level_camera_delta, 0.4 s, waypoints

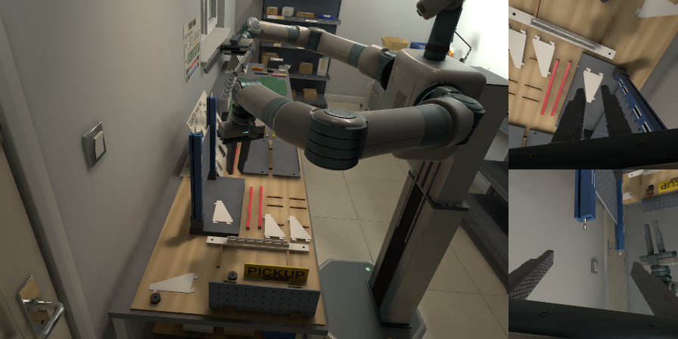R -98 361 1269, -39 47 -79, 86 -13 -50, 126. L -20 553 891, -9 99 13, -88 -2 -47, 26. Base. Camera 861, 4 53 85, 100 -7 0

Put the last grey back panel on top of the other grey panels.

R500500500500500500500 L565577358500442501500 B500500500
